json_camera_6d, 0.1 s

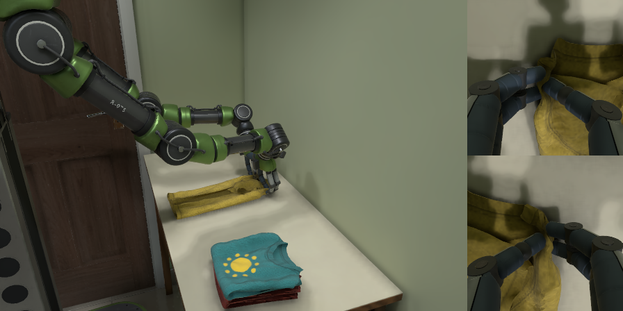R 123 118 1295, 15 87 47, 55 32 -77, 0, tips 0 -7 141, 12 9 144, -12 11 144. L 81 79 1389, 17 89 42, 21 38 -90, 0, tips 0 6 141, 12 -8 144, -12 -8 144. Base. Camera 649, -2 -92 -40
{"right": {"position": [0.123, 0.118, 1.295], "rotation": [0.819, -0.375, 0.434, 0.554, 0.320, -0.769], "gripper": 0.000, "thumb": [0.000, -0.007, 0.141], "index": [0.012, 0.009, 0.144], "middle": [-0.012, 0.011, 0.144]}, "left": {"position": [0.081, 0.079, 1.389], "rotation": [0.964, -0.238, 0.119, 0.205, 0.381, -0.902], "gripper": 0.000, "thumb": [0.000, 0.006, 0.141], "index": [0.012, -0.008, 0.144], "middle": [-0.012, -0.008, 0.144]}, "base": [0.000, 0.000, 0.000]}

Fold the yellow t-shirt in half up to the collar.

{"right": {"position": [0.118, 0.100, 1.285], "rotation": [0.816, -0.418, 0.400, 0.547, 0.334, -0.768], "gripper": 0.000, "thumb": [0.000, -0.002, 0.139], "index": [0.012, 0.004, 0.142], "middle": [-0.012, 0.005, 0.142]}, "left": {"position": [0.075, 0.060, 1.379], "rotation": [0.950, -0.295, 0.104, 0.213, 0.368, -0.905], "gripper": 0.000, "thumb": [0.000, 0.001, 0.139], "index": [0.012, -0.003, 0.142], "middle": [-0.012, -0.002, 0.142]}, "base": [0.000, 0.000, 0.000]}
